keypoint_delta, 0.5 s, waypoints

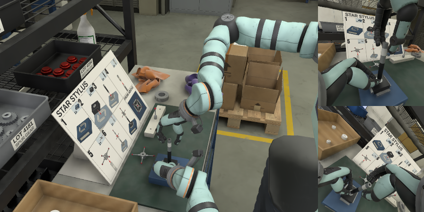R 22 628 681, 0 100 0, -93 0 38, 27, tips 12 20 104, 20 59 105, 6 59 106. L 16 721 665, 20 67 72, 96 0 -28, 0, tips 15 -32 105, 14 -46 105, 5 -37 61. Base. Camera 1649, -1 59 81, 100 2 0

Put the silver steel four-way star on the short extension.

R500484500496500502504500498t500500500i500499500m500500500 L500502501500502498500502498t498501499i500499501m500500498 B501501500
